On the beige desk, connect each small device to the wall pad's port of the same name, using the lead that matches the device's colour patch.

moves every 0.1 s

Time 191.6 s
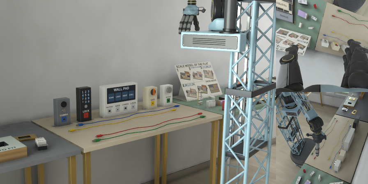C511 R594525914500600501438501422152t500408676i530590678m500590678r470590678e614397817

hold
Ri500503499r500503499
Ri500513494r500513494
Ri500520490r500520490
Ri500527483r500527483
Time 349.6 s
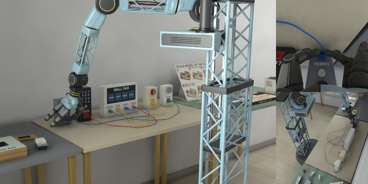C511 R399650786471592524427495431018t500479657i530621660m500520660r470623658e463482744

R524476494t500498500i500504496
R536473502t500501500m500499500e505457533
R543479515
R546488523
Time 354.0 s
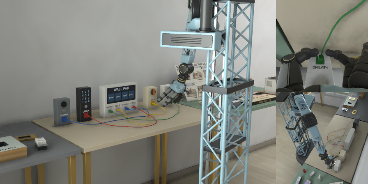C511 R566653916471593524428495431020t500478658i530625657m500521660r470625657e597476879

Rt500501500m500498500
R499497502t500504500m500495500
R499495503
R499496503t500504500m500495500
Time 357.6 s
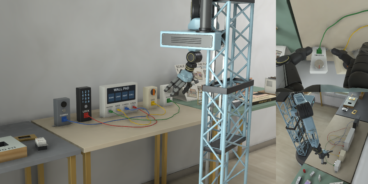C511 R578630901471592525428496431060t500457667i530624658m500540669r470624657e600453873

R523472470e520470486
R523472471e518471485
R522472471
R522473472
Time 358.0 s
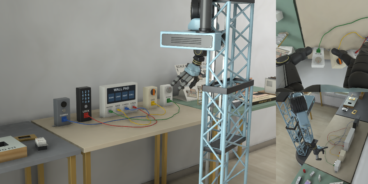C511 R588618888471592525428496431060t500457667i530624658m500540669r470624657e607440866

R518478478
R512485485
R506493493
hold
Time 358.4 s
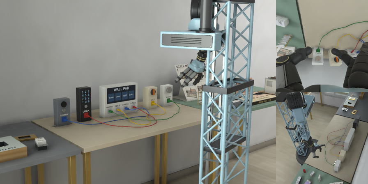C511 R593612883471593524428495431060t500457667i530624658m500540669r470624657e611433862

R500500500
hold
hold
hold
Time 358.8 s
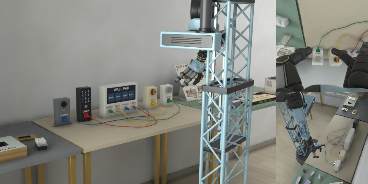C511 R592612883471593524428495431060t500457667i530624658m500540669r470624657e611433862

hold
hold
hold
hold
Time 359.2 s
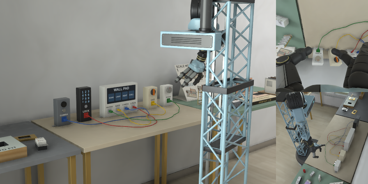C511 R592612883471593524428495431060t500457667i530624658m500540669r470624657e611433862

done
